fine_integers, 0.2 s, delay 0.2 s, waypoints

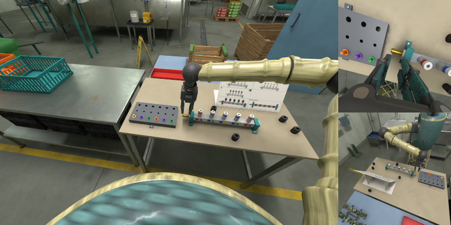R 643 -12 91, 0 0 -100, 0 -100 0, 28. Base. Camera 128 12 620, 66 10 -74, 15 -99 0
64283,-1160,9100,-31392,43,21,2822,0,0,0

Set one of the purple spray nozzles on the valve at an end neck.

62042,7646,7200,-31415,4,2,2822,5,0,-3
